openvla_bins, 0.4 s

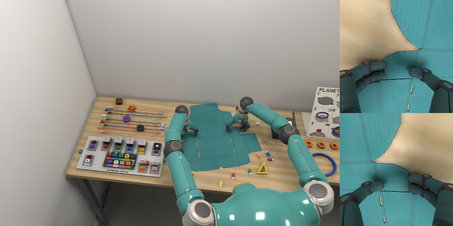R 393 105 1739, -9 67 73, 99 -4 16, 46, tips 0 -32 130, 12 31 131, -12 31 131. L 103 141 1722, 17 63 76, 98 -21 -4, 45, tips 0 32 130, 12 -30 131, -12 -30 131. Base. Camera 1406, -3 -65 -76

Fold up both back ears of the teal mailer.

131 131 132 128 128 128 94 128 128 128 128 128 127 128 128 128 124 131 131 128 128 128 93 128 128 128 128 129 127 128 129 127 128 128 128
